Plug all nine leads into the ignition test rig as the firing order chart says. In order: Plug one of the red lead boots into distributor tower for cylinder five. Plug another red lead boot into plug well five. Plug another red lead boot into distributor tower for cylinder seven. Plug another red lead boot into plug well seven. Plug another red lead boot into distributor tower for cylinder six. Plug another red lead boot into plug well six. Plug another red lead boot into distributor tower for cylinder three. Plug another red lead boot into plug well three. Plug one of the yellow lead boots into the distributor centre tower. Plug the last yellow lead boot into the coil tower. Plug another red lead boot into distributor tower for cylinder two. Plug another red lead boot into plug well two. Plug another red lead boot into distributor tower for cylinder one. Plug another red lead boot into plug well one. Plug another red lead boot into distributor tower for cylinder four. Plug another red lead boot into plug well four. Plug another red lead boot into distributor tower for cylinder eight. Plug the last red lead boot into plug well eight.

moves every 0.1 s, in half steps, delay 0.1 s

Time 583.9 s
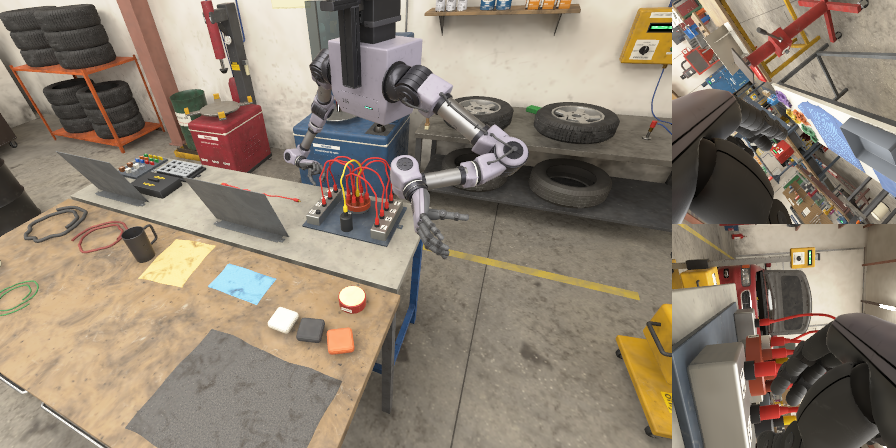C538 R469731642518554418592460494031t515524624i523570626m505569625r489540566l473538559e486650682 L569644420580518443559470575096t515512623i526395624m505394625r484394622l460398603e624628485

B430506483
B433506484
B439505485
B444504486
B452504488
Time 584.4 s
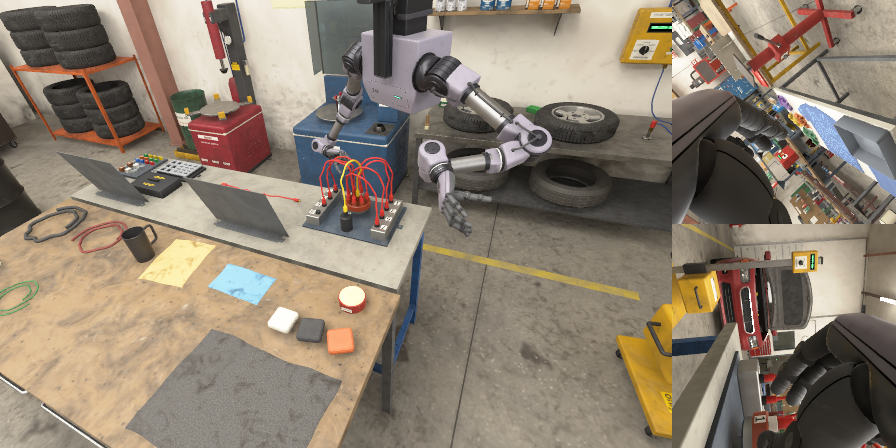C538 R502731665513554417591460489031t515524624i523570626m505569625r489540566l473538559e520650704 L589644439577518439564470571096t515512623i526395624m505394625r484394622l460398603e647628499

B460503491
B468503493
B477502494
B488501497
hold
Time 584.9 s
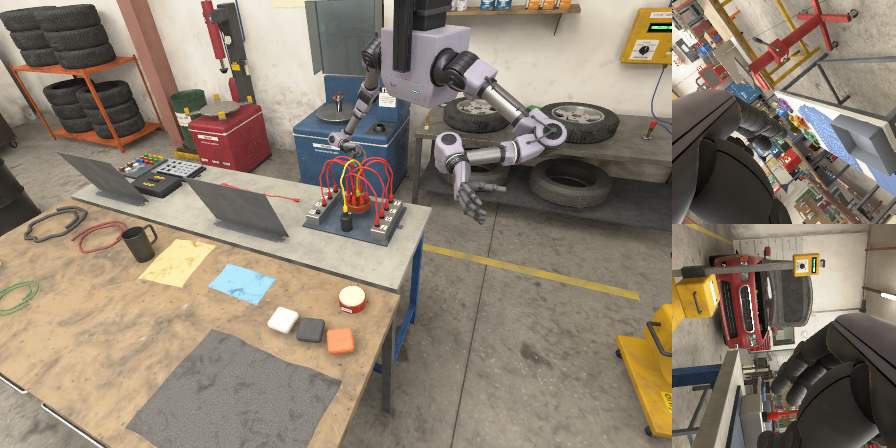C538 R519731677511554417591460486031t515524624i523570626m505569625r489540566l473538559e535650713 L599644447575518436566470569096t515512623i526395624m505394625r484394622l460398603e657628505

hold
hold
hold
hold
hold
R487502492505506497500
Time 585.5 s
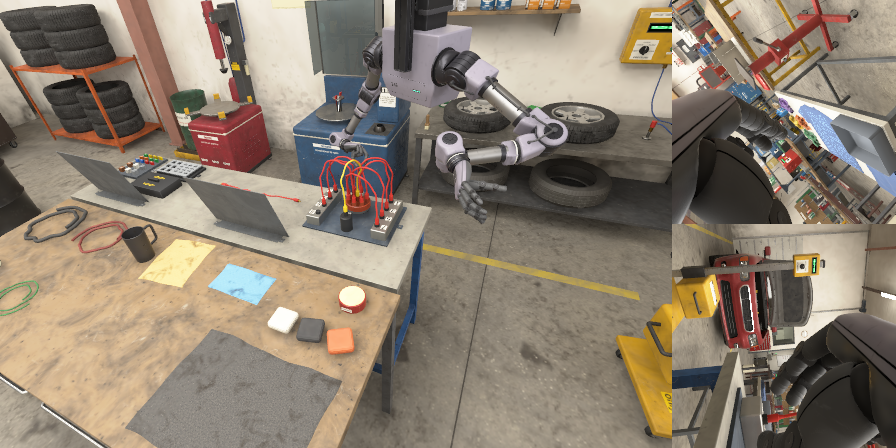C538 R518731676511554417591460486031t515524624i523570626m505569625r489540566l473538559e535650713 L599644447575518436566470569096t515512623i526395624m505394625r484394622l460398603e657628505

R472502484509514491500
R455502475512520488500
R448504472514524486500
R442506469517528484500
R440506469519530483500
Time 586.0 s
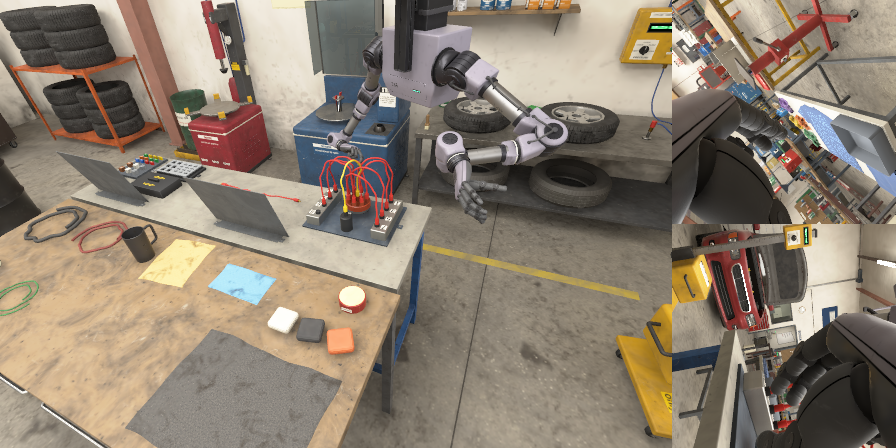C538 R509732671504561421583454469031t515524624i523570626m505569625r489540566l473538559e533652711 L599644447575518436566470569096t515512623i526395624m505394625r484394622l460398603e657628505

R438506468519528483500
R438504468517528482500
R438504468517528482500
R438506468517530482500
R438506470517530484500
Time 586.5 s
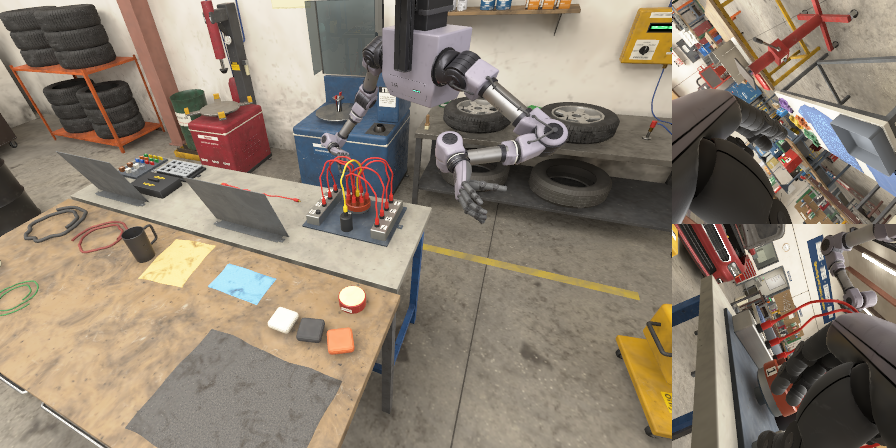C538 R492734664497574432563449442031t515524624i523570626m505569625r489540566l473538559e529655707 L599644447575518436566470569096t515512623i526395624m505394625r484394622l460398603e657628505

R438506470517530484500
R438504470517530482500
R436504468517530482500
R438504470517528482500
R438504470517528484500
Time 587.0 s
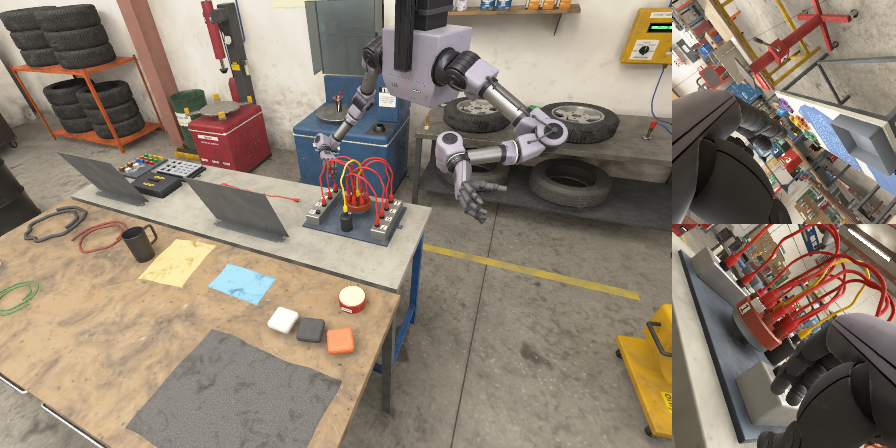C538 R475736656493584446537451421031t515524624i523570626m505569625r489540566l473538559e525657704 L599644447575518436566470569096t515512623i526395624m505394625r484394622l460398603e657628505

R438504470517530484500
R437504472515530484500
R439504473515530484500
R439502473517530484500
R439502473517530484500
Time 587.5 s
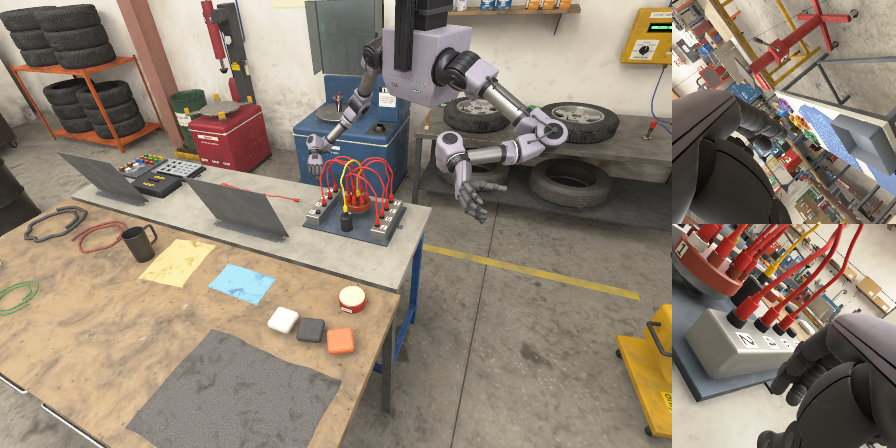C538 R459737649495591460507460409031t515524624i523570626m505569625r489540566l473538559e519658700 L599644447575518436566470569096t515512623i526395624m505394625r484394622l460398603e657628505

R439500473515532484500
R441500475515532484500
R443500475514530486500
R441500475514532486500
R441500475514532486500
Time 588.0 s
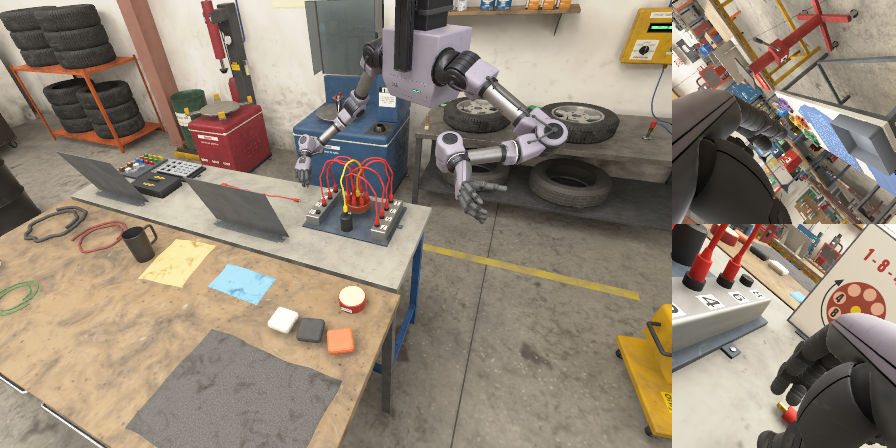C538 R444738643500596473476474406031t515524624i523570626m505569625r489540566l473538559e512660694 L599644447575518436566470569096t515512623i526395624m505394625r484394622l460398603e657628505

R444500479514532486500
R446500480514532488500
R450500480512530488500
R454500481512528490500
R464498486509522493500
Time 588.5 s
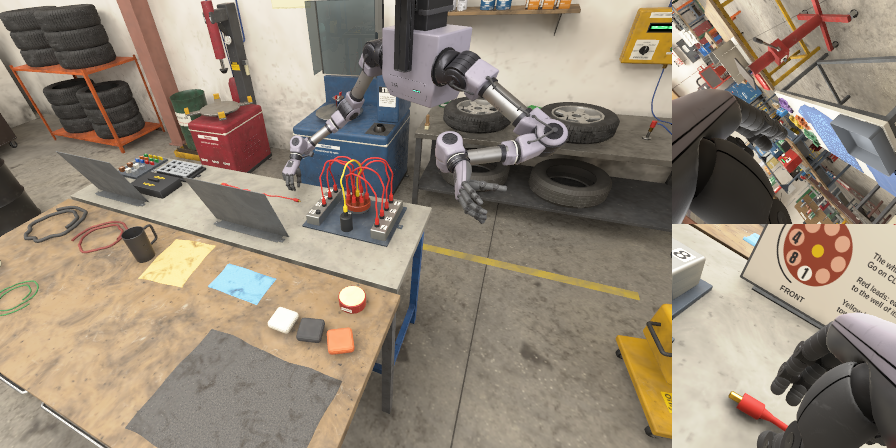C538 R430738638506599484448489415031t515524624i523570626m505569625r489540566l473538559e505660687 L599644447575518436566470569096t515512623i526395624m505394625r484394622l460398603e657628505

R475498490507516495500
R488500496
hold
R500500500500500500500
hold
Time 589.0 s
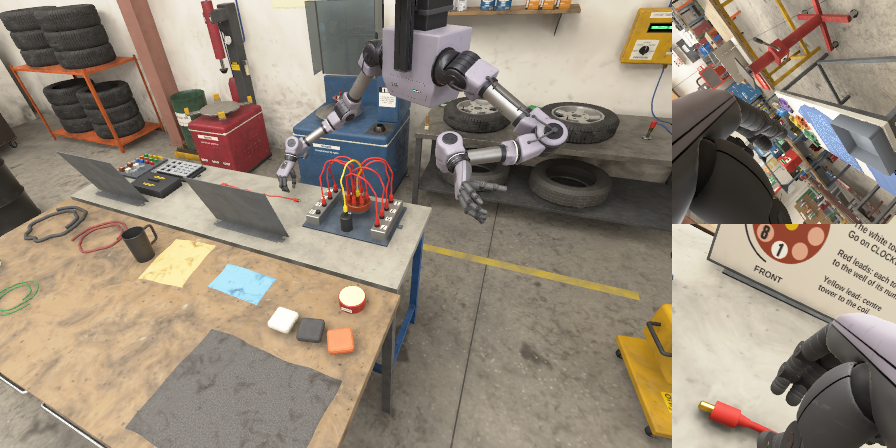C538 R426738637508599488440495420031t515524624i523570626m505569625r489540566l473538559e502660685 L599644447575518436566470569096t515512623i526395624m505394625r484394622l460398603e657628505

R502502498
R512512488500492500500
R522522475500484500500
R527532468500482500500
R525540469500486500500
R517544482500492500500
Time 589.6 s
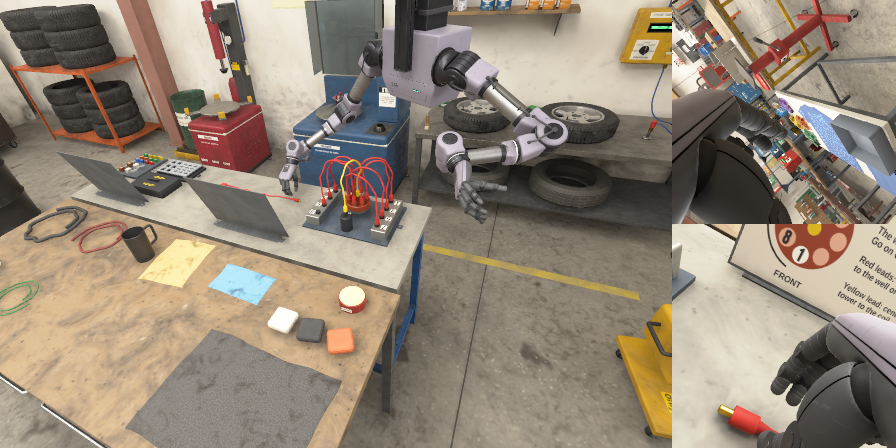C538 R430743632509599488448495415031t515524624i523570626m505569625r489540566l473538559e503662679 L599644447575518436566470569096t515512623i526395624m505394625r484394622l460398603e657628505

R507540493
R500532500
R500524500
R500514500
hold
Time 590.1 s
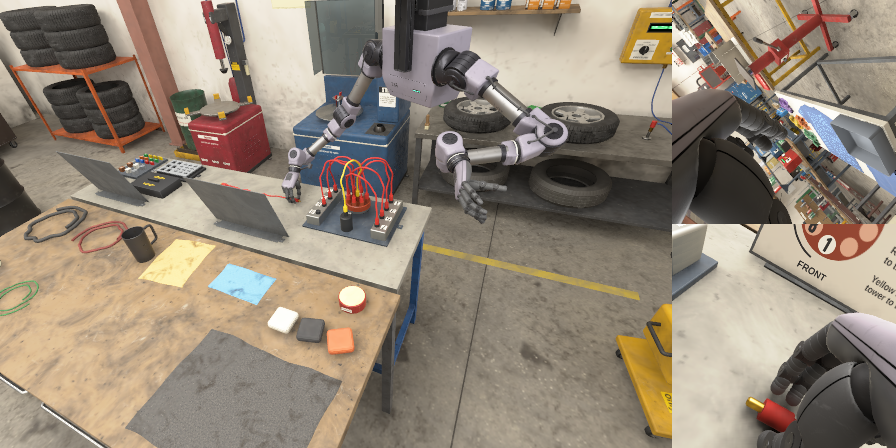C538 R431751630509599488450494414031t515524624i523570626m505569625r489540566l473538559e500663673 L599644447575518436566470569096t515512623i526395624m505394625r484394622l460398603e657628505

hold
R502504500
Ri500497500m500498500
Rt499504500i499494500m500495500
Ri499494500m500495500
Ri499493499m500495500
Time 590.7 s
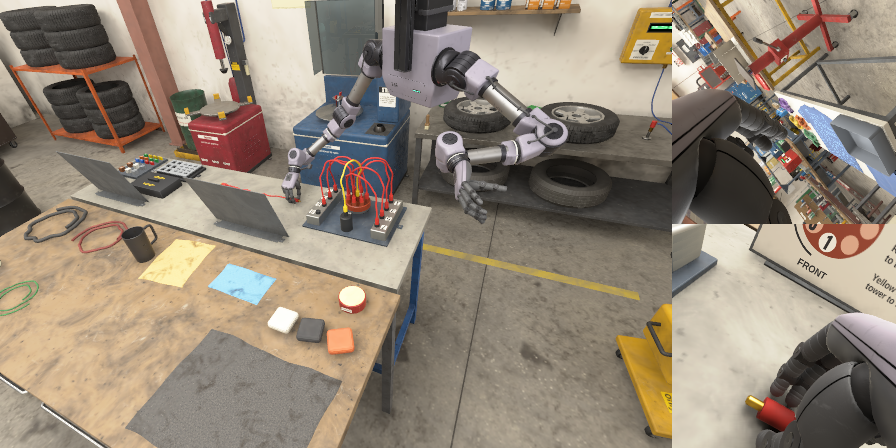C538 R431751630510599489450495414026t516525624i522566626m505566625r489540566l473538559e500663673 L599644447575518437566470569096t515512623i526395624m505394625r484394622l460398603e657628505

Rt499504500i499493500m500495500
Rt499504500m500495500
Rt499505500i499495500m500495500
Rt499505500m500495500
Rt499501500i500499499m500495500
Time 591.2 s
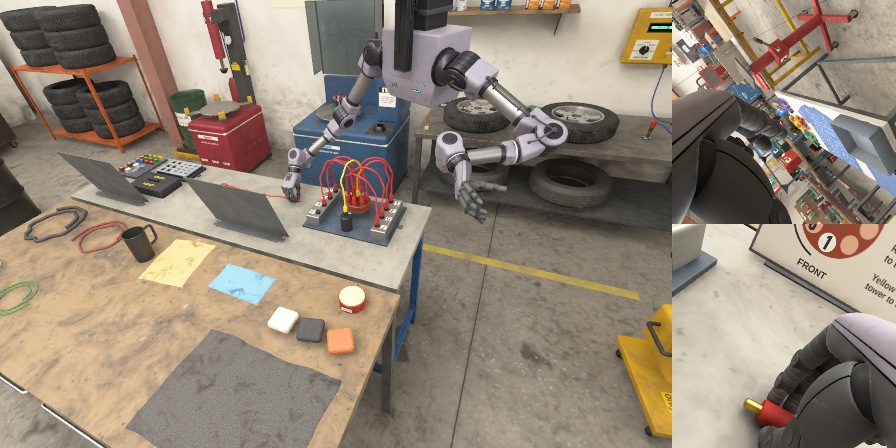C538 R431751630509599489450495414016t515527625i521558626m505559626r489540566l473538559e500663673 L599644447575518436566470569096t515512623i526395624m505394625r484394622l460398603e657628505

Rt500508498i500495498m500497498
Rt501521493i499489496m500493496r500501498l500500498
Rt503532487i499484494m500488493r500500497
Rt503533486i499483493m500487493r500500497l500500497
Ri499482493m500486493r500500497
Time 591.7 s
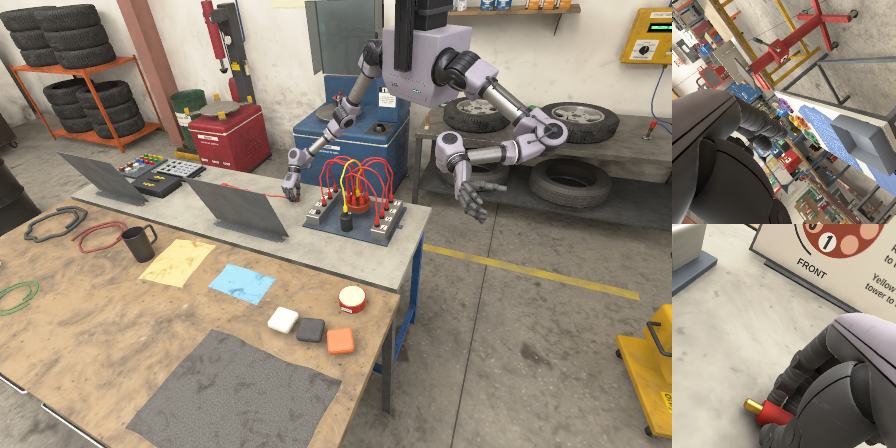C538 R431751630509599489450495414012t515530624i521557625m505557625r489540563l473538557e500663673 L599644447575518436566470569096t515512623i526395624m505394625r484394622l460398603e657628505

Rr500500497l500500498
Rr500500497l500500498
hold
R500500498t504532487r500501497l500501498
R498482500
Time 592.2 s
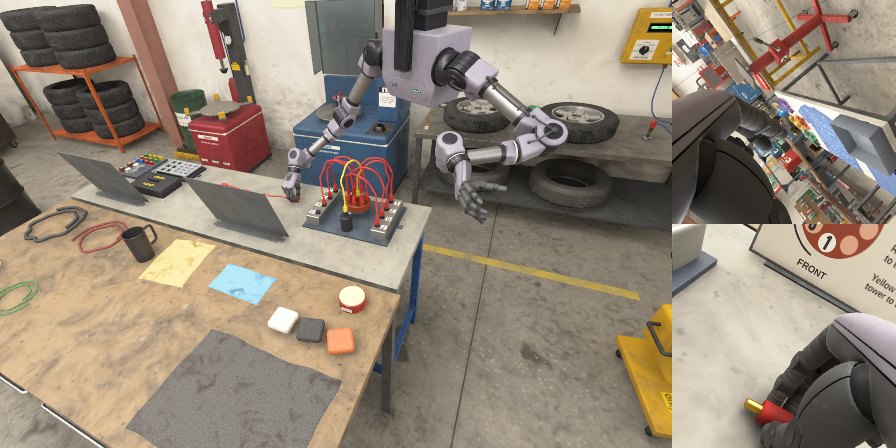C538 R431751630509599488450495414012t515530624i521557626m505557625r489540559l473538554e500663673 L599644447575518436566470569096t515512623i526395624m505394625r484394622l460398603e657628505

R500460502r500501498l500501498
R520444513499492506500
R549442526498484512500r500501499l500501498
R576452534499476518500
R588460536499470522500
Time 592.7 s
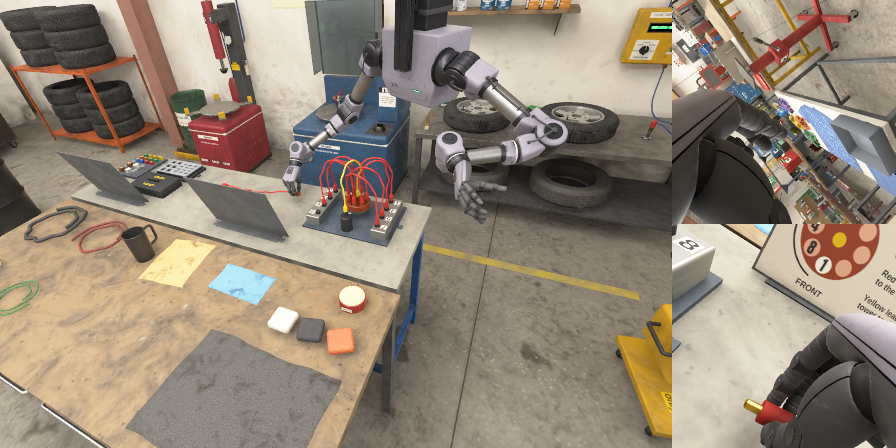C538 R437740633504599489457492410012t515530624i521557626m505557625r488542556l472540551e511661690 L599644447575518437566470569096t515512623i526395624m505394625r484394622l460398603e657628505

R592470534497468522500
R594476535497470522500
R594480533498470524500
R597482529498468524500
R596484519498470524500
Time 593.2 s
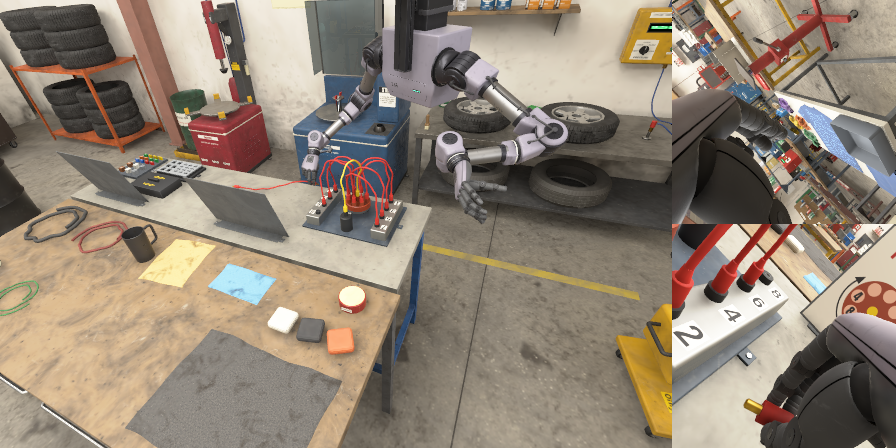C538 R460733642486598487485485402012t515530624i521557626m505557625r488542556l472540551e529652711 L599644447575518437566470569096t515512623i526395624m505394625r484394622l460398603e657628505

R597486513498470526500
R596492505496472526500
R593496498496472526500
R591496488494474527500
R586496481492476529500
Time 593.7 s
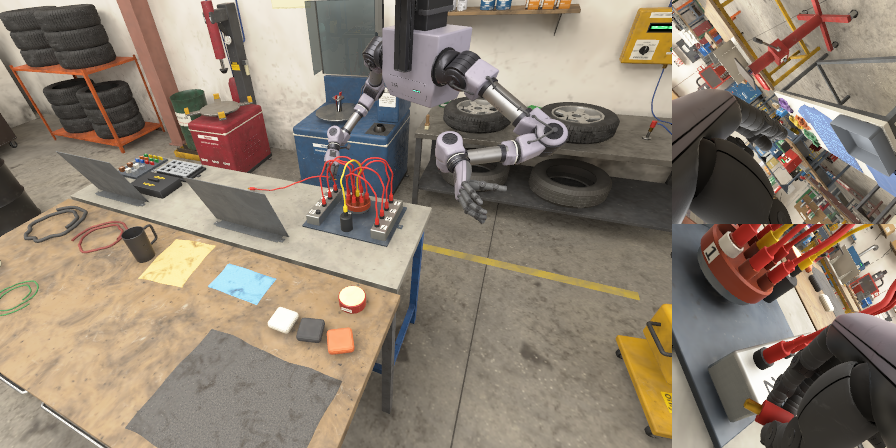C538 R485730643468592479515483403012t515530624i521557626m505557625r488542556l472540551e547645717 L599644447575518437566470569096t515512623i526395624m505394625r484394622l460398603e657628505

R579498474490478529500
R575498471489478531500
R572494468489478533500
R569492470487480532500
R567490472487482532500
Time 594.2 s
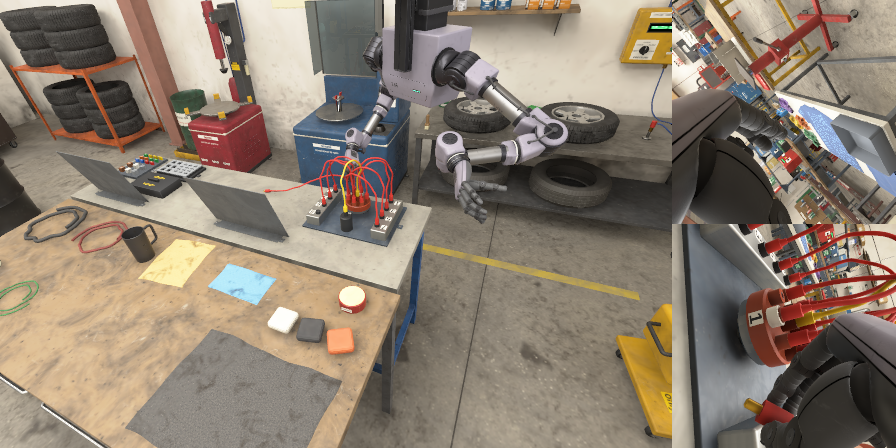C538 R504728635449578463538482409012t515530624i521557626m505557625r488542556l472540551e569646711 L599644447575518436566470569096t515512623i526395624m505394625r484394622l460398603e657628505

R567488474487482532500
R564486475485484532500t505531487i498481492m500485492r500501500
R564484477485484532500
R562484477485486532500
R560484479485486534500
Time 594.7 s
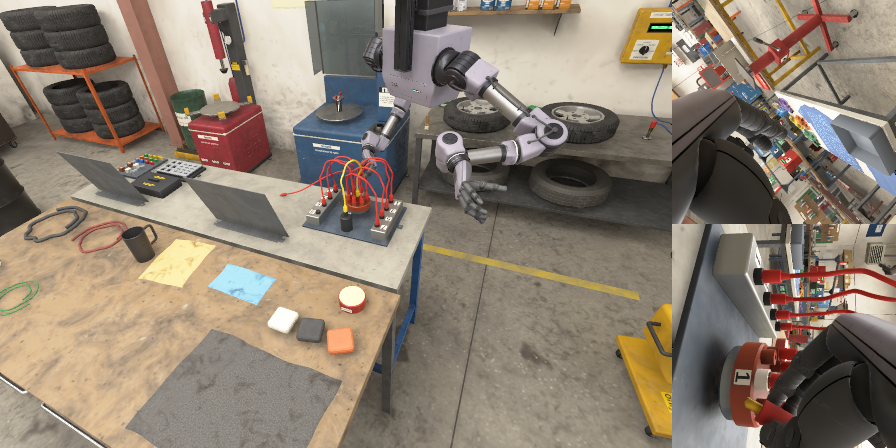C538 R521723628436555447555485418012t516530624i521557626m505557625r488543556l472540551e586644701 L599644447575518436566470569096t515512623i526395624m505394625r484394622l460398603e657628505

R558482477485488534500
R556480476487488534500
R551480471487488532500
R540482466485488532500
R512490445487490530500
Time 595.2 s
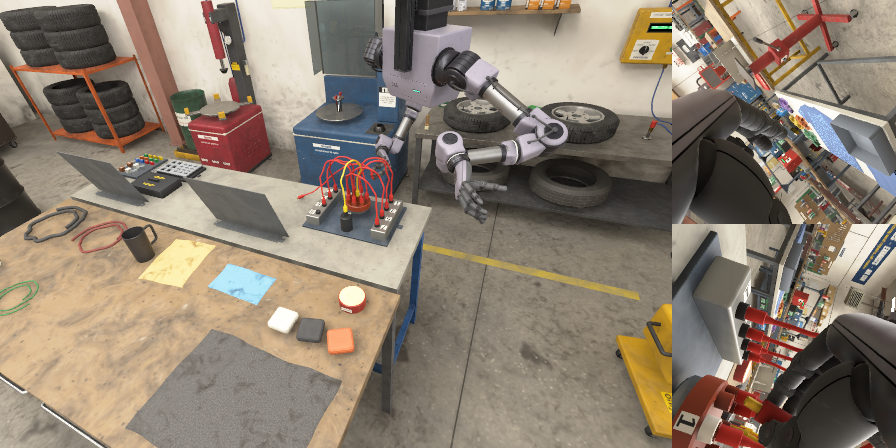C538 R535717621430527434567494426012t517530624i521557626m505556625r488543556l472540551e596642691 L599644447575518436566470569096t515512623i526395624m505394625r484394622l460398603e657628505

R483498429490492525500
R453508424
R441518436
R448520454
R463518464500500498500
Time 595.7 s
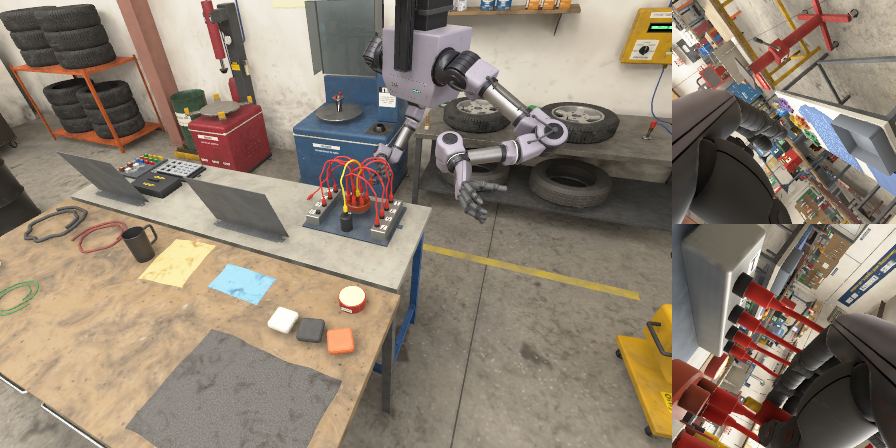C538 R527718604430513430571499429012t517530624i521557626m505556625r488543556l472540551e590654680 L599644447575518436566470569096t515512623i526395624m505394625r484394622l460398603e657628505

R483510481
hold
hold
hold
Rt502531487i498481491m500487493
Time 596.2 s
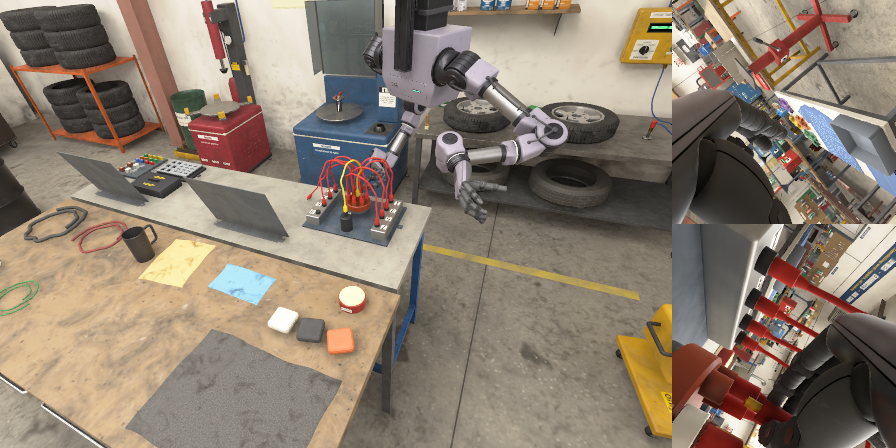C538 R524720600430514430571499429012t517530624i521557626m505556625r488543556l472540551e588656679 L599644447575518436566470569096t515512623i526395624m505394625r484394622l460398603e657628505

hold
hold
hold
hold
hold
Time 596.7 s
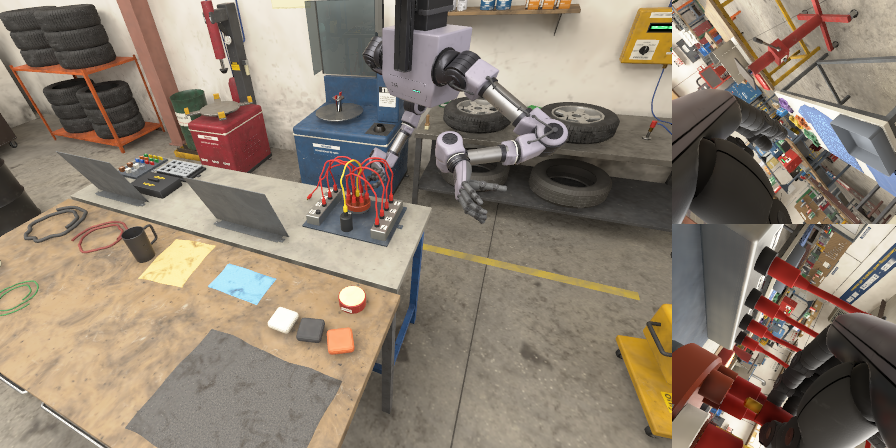C538 R524720600430514430571499429012t516530624i521557626m505556625r488543556l472540551e588656679 L599644447575518436566470569096t515512623i526395624m505394625r484394622l460398603e657628505

R500506502508500503500
R502512502513500506500
R502514502511500506500
R502516500
R500516500
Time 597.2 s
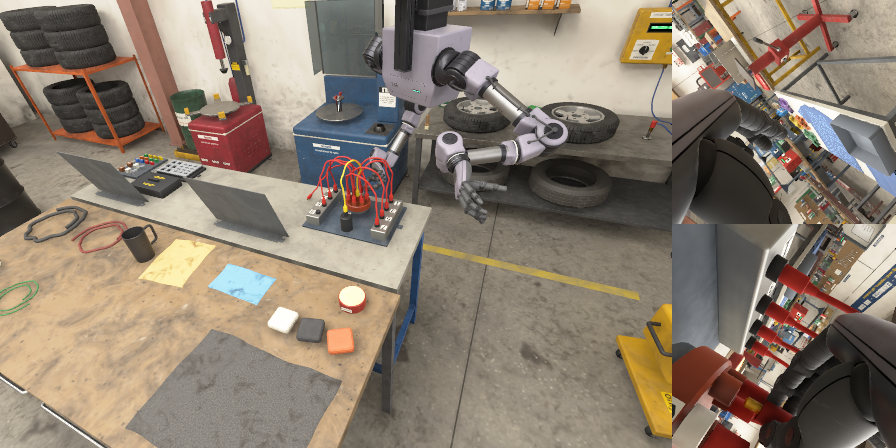C538 R524722601429516431570506429012t516530624i521557626m505556625r488543556l472540551e588655679 L599644447575518436566470569096t515512623i526395624m505394625r484394622l460398603e657628505

R500516500
hold
R500504500
hold
hold
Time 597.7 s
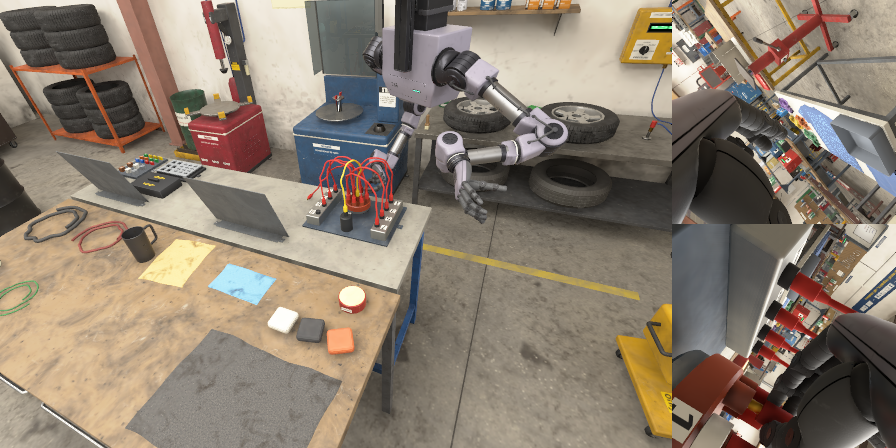C538 R524725601429516431570506429012t515530624i521557626m505556625r488543556l472540551e588656678 L599644447575518436566470569096t515512623i526395624m505394625r484394622l460398603e657628505

R498506502
R497510504
R497514504
R497514506
R497514506
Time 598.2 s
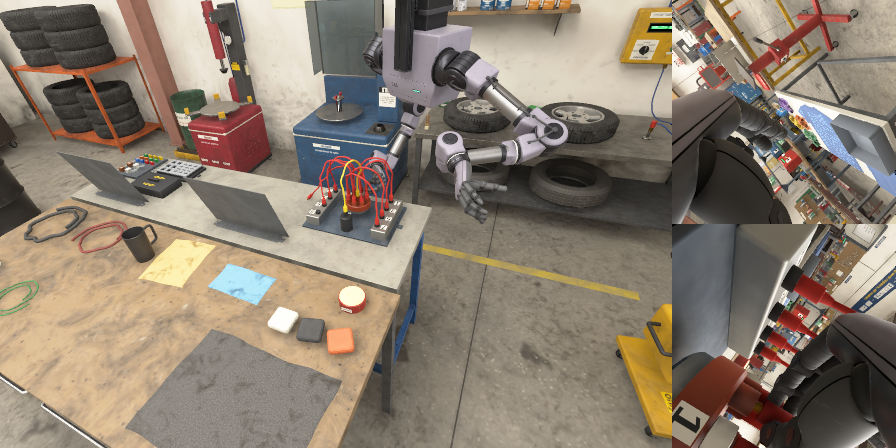C538 R524726601429516431571505429012t515530624i521557626m505556625r488543556l472540551e586657678 L599644447575518436566470569096t515512623i526395624m505394625r484394622l460398603e657628505

R497516508
R497516508
R497514508
R497512508
Rt504531487i498481492m500486492
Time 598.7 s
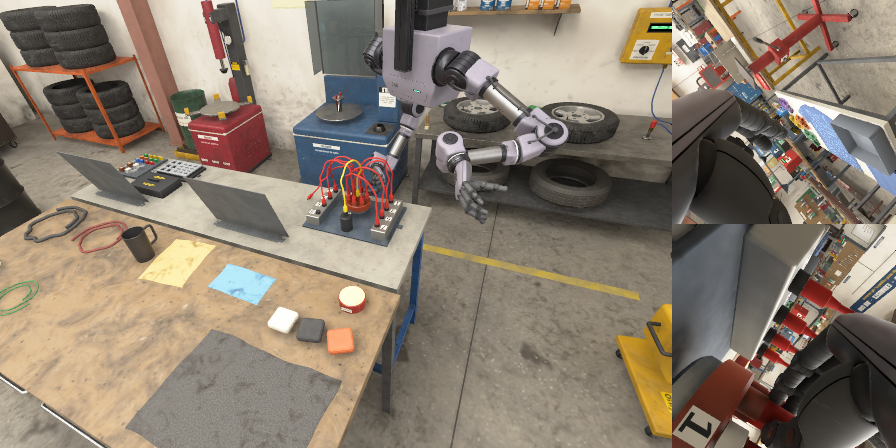C538 R523728601430515431571505429012t515531624i521558626m505557625r488543556l472540551e585658678 L599644447575518436566470569096t515512623i526395624m505394625r484394622l460398603e657628505

R497502504
R498496498
R498496498
R498496498
hold
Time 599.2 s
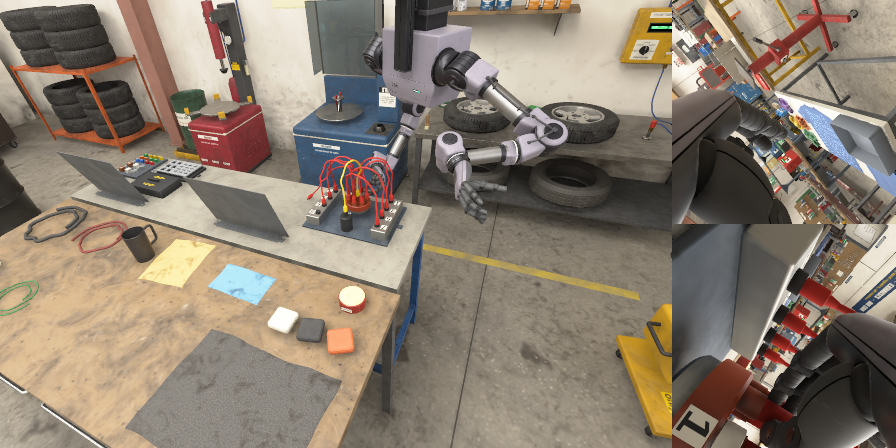C538 R523727601429516431570506429012t516531624i521558626m505557625r488543556l472540551e586657678 L599644447575518436566470569096t515512623i526395624m505394625r484394622l460398603e657628505

hold
hold
hold
Rt501531487
R500500500500500500500
hold
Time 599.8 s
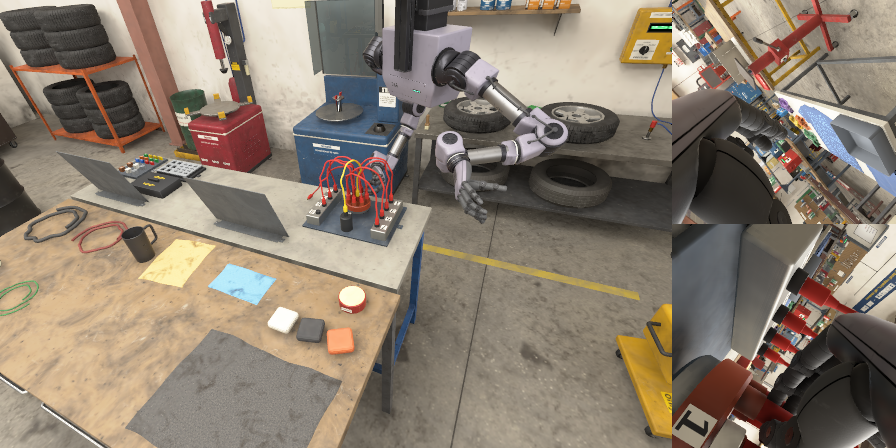C538 R524727601429516431570506429012t516531624i521558626m505557625r488543556l472540551e586657677 L599644447575518436566470569096t515512623i526395624m505394625r484394622l460398603e657628505

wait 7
Rt500520494i499489496m500492496
Rt500503499i500498499m500498499
Rt500499500i500501500m500501500
hold
Ri500501500m500501500
Rt500500499
Rt500497500i500504500m500504500
Rt499495500i501508499m500506500r500498504l500499503
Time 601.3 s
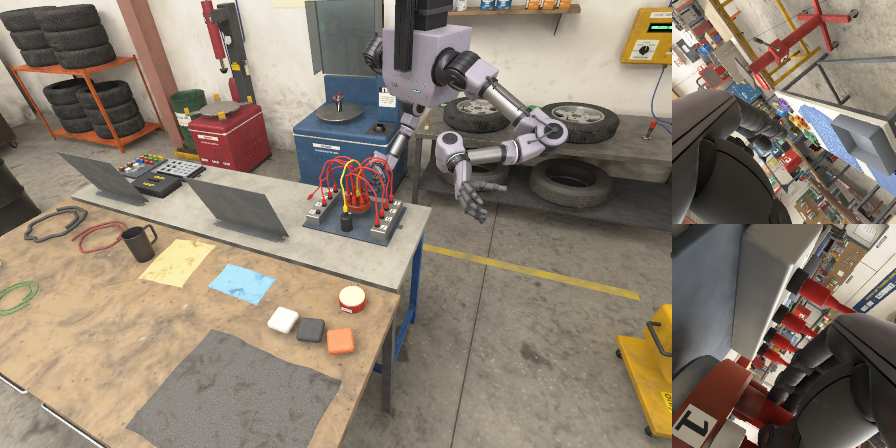C538 R523727601429516431570506429018t516527624i522561626m505560625r488543556l472540551e586657678 L599644447575518436566470569096t515512623i526395624m505394625r484394622l460398603e657628505

Rt499497500i501506499r500497506l500499504
Rm500503500r500498507l500499505
R503496507t499498501r500499505l500499505
R513488518i500499500r500500504l500499504
R531480535t498498501
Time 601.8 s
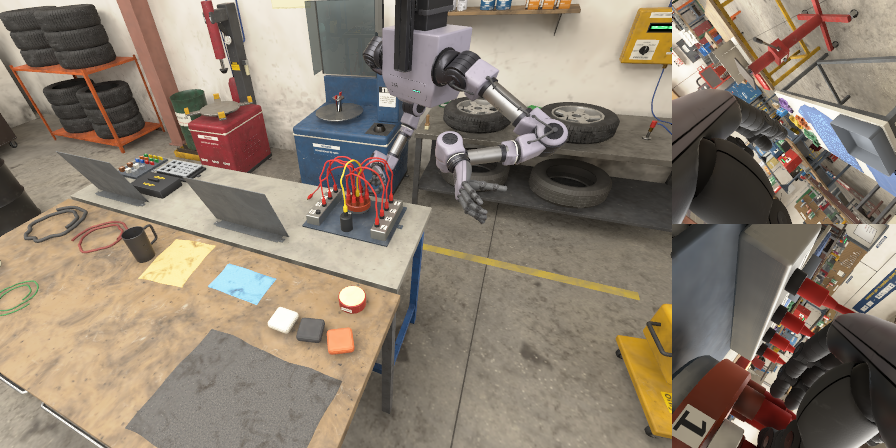C538 R525726602429516431570506429026t515526624i522567625m505565625r489540565l473538558e587656679 L599644447575518436566470569096t515512623i526395624m505394625r484394622l460398603e657628505

R551478552t499499500
R559480566502496500500t500502500l500500501
R549486578506486499500t501503500
R533492586512476500500
R516496581514468500500t500502500
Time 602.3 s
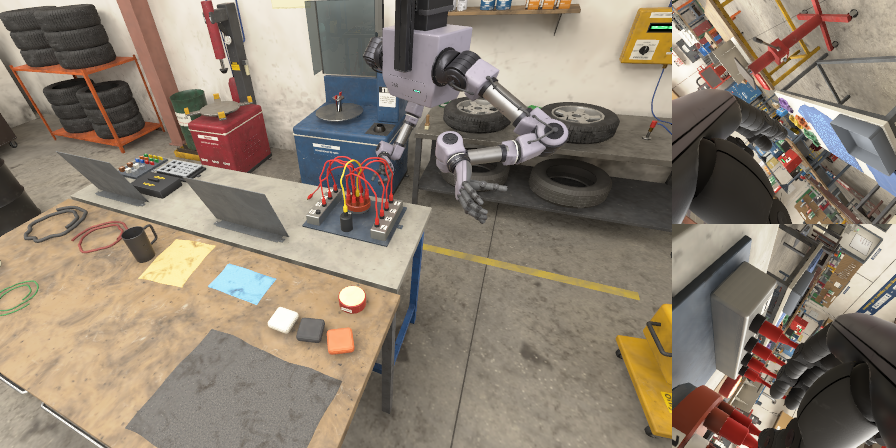C538 R537722620436520426577509436024t515527625i522566625m505565625r489540566l473538560e591645693 L599644447575518437566470569096t515512623i526395624m505394625r484394622l460398603e657628505

R505500572516466498500
R496500564518466499500
R493502562518466499500
R489502559516466498500
R487502557516466498500
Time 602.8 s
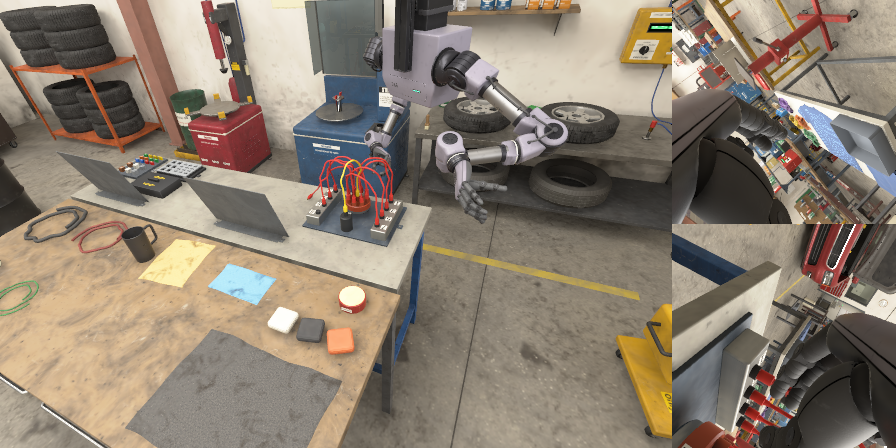C538 R538723637461534414592515465023t515528625i522566625m505566625r489540566l473538560e575640713 L599644447575518437566470569096t515512623i526395624m505394625r484394622l460398603e657628505

R490500555518466499500
R488500555518466499500
R488498555518466499500
R488498555518466499500
R488496555520466499500
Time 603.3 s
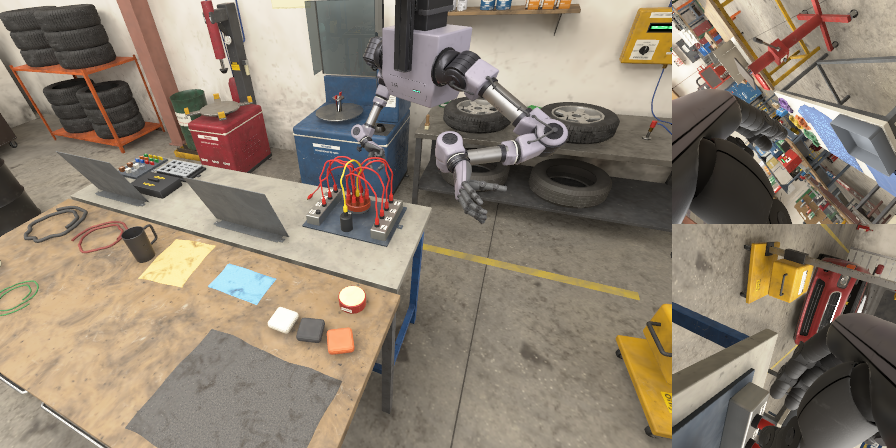C538 R536723651489548413598517497023t515528625i522566625m505566625r489540566l473538560e557634724 L599644447575518437566470569096t515512623i526395624m505394625r484394622l460398603e657628505

R488496555520468499500
R488494555520468499500
R490494555518466499500
R490494553518466499500
R488496551518468499500
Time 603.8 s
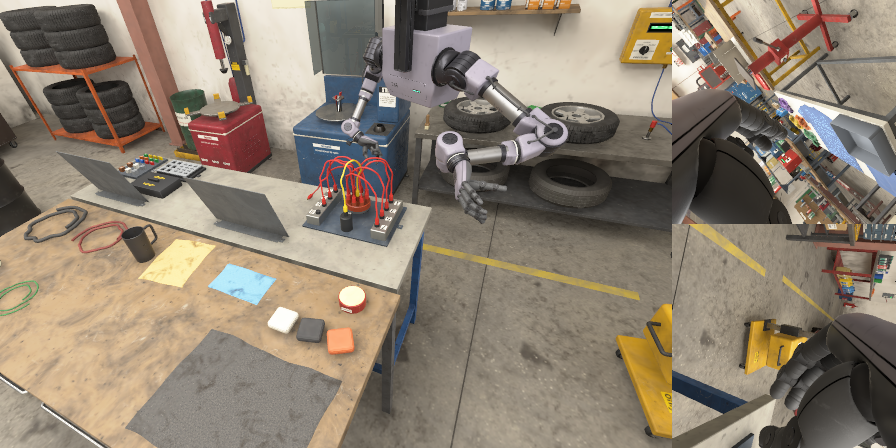C538 R534722666514563424595514529023t515528625i522566625m505566625r489540566l473538560e540627730 L599644447575518437566470569096t515512623i526395624m505394625r484394622l460398603e657628505

R486496550520468499500
R485494548520468499500
R485494546518468499500
R488496541516472498500
R491496533514478500500
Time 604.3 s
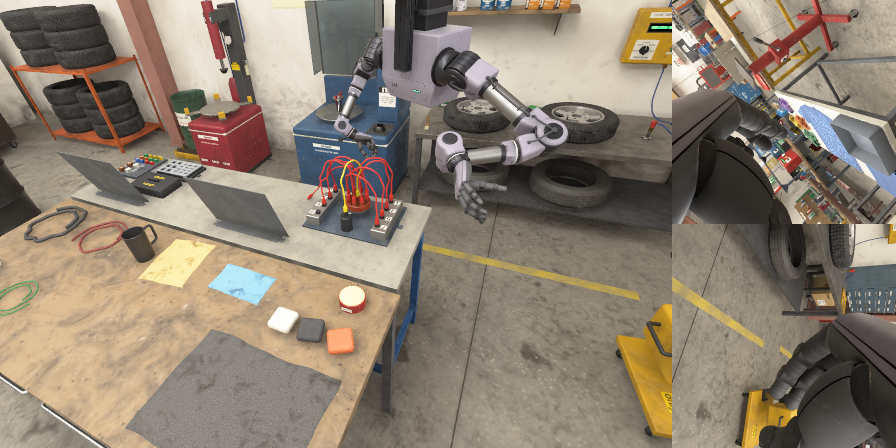C538 R531721679534574442583506556023t515528625i522566625m505566625r489540566l473538560e529624731 L599644447575518437566470569096t515512623i526395624m505394625r484394622l460398603e657628505

R494498523510484500500
R496498512
R500500502
hold
hold
B502499502
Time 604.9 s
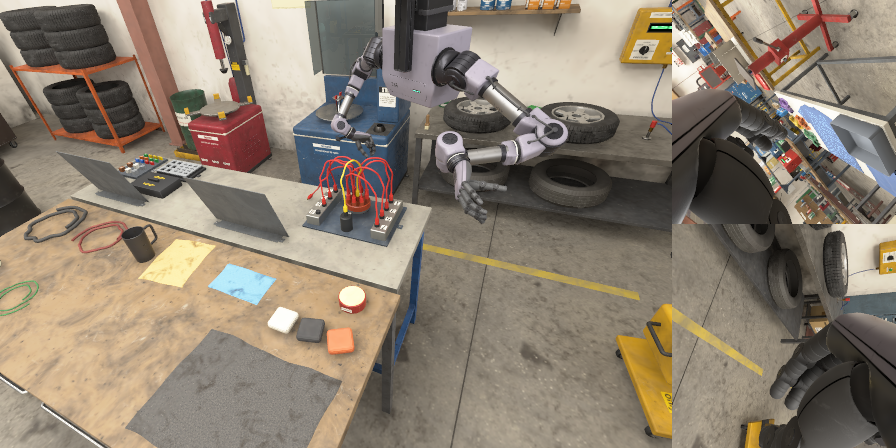C538 R531721683538576448578504562023t515528625i522566625m505566625r489540566l473538560e527624731 L599644447575518436566470569096t515512623i526395624m505394625r484394622l460398603e657628505

B507496511
B517491525
B528486540
B538481554
B544478563
